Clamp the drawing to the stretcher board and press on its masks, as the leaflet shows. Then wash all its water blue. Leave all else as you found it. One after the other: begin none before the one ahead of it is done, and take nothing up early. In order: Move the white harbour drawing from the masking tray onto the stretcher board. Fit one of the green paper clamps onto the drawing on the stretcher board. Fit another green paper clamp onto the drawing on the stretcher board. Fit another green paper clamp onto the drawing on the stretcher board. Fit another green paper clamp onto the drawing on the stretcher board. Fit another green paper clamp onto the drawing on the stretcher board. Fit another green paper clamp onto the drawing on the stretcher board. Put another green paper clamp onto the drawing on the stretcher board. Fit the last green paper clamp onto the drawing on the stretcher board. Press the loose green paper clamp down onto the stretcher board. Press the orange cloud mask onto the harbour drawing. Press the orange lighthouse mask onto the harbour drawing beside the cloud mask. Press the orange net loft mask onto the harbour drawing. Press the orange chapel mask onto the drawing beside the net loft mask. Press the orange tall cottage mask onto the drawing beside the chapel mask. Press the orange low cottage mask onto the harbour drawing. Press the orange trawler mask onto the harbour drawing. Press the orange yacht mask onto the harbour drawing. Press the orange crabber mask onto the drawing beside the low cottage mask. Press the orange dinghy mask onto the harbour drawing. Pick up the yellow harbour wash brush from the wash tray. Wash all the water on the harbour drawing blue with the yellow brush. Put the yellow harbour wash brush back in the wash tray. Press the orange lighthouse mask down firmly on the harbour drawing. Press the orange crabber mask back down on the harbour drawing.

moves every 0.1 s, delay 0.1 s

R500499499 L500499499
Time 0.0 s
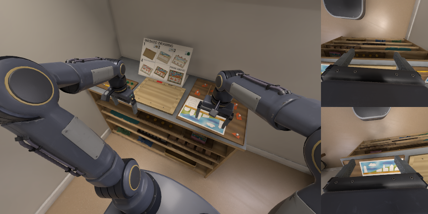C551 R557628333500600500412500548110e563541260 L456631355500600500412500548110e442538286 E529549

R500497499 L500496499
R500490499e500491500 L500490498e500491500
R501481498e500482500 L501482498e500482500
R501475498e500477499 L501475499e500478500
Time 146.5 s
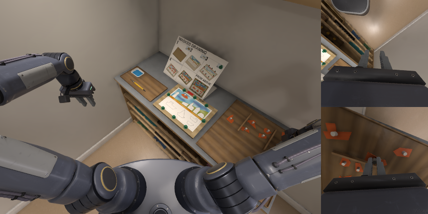C558 R661680303501600500461501408011e613565277 L416629337499600500400499500030e416539265 E500556

R455499533500529501500
R454500533500530500500
R453500533500530500500
R453500533500530500500
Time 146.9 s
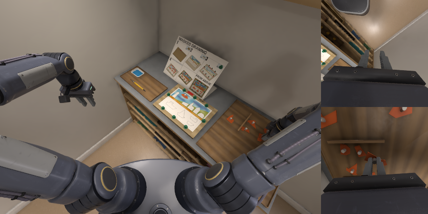C558 R643679316500600500428500431011e604559286 L416629337499600500400499500030e416539265 E500556

R454500532500530501500
R454500532500530500500e469497528
R454500533500530500500e465498529
R453500534500530500500
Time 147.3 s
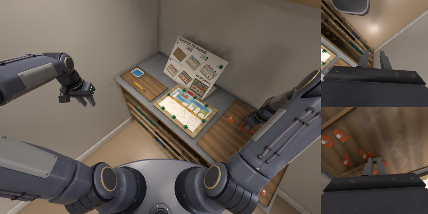C558 R624679330500600500405500468011e592557297 L416629337499600500400499500030e416538265 E500556

R455500533500530500500
R454500533500530500500
R454500532500530500500
R455500532501530500500
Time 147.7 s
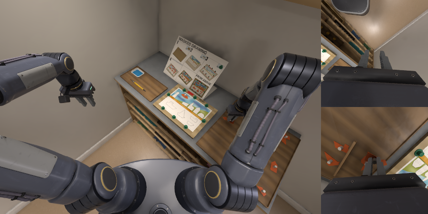C558 R602679346501600499401501517011e572558310 L416629337499600500400499500030e417538265 E500556

R455501533501530500500
R454500533501530501500
R455500533500530501500
R455500533500530500500
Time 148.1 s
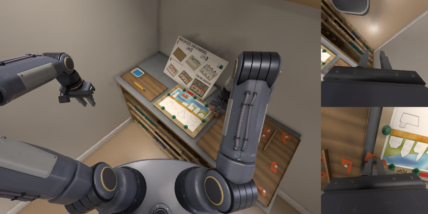C558 R585680359500600500415500553011e560560316 L416629337499600500400499500030e417538265 E500556

R455501532500529500500
R454500533501530500500
R454500533501530500500
R455500532501530500500
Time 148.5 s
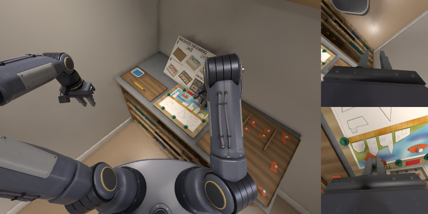C558 R563680375500600500451500587011e538570322 L416629337500600500400500500030e417538265 E500556

R456501532500530500500
R456501533500530500500
R455501533501530500500
R456500533501529500500
